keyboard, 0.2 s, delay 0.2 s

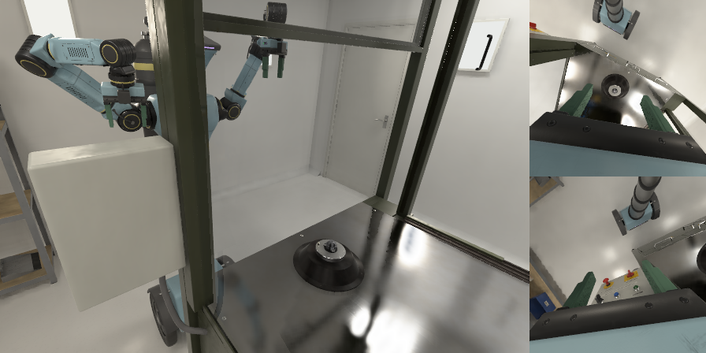R -431 213 841, -11 98 15, 91 4 41, 83. L 35 65 1112, 0 100 -3, 63 2 78, 85. Camera 841, 2 42 91, 100 -4 0

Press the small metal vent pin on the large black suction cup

R> a24 r3 w11 i5 e6 l2 x19 L> d2 f26 s2 k1 q6 x16
